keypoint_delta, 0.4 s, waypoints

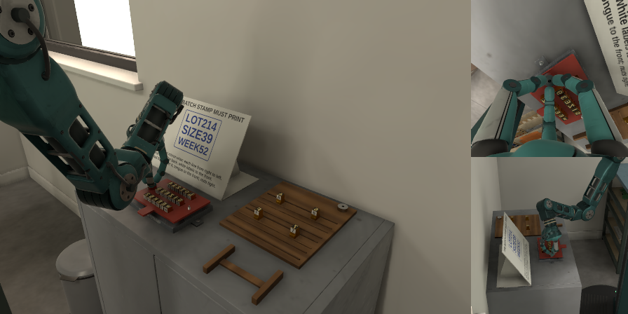R -229 469 835, 1 100 0, 95 -1 -31, 13, tips 0 -15 152, 13 7 153, -13 8 153. Base. Camera 1426, 0 43 90, 100 0 0

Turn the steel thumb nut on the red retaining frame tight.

R501509500510500509488500490t500500500i500500499m500500500 B500500500
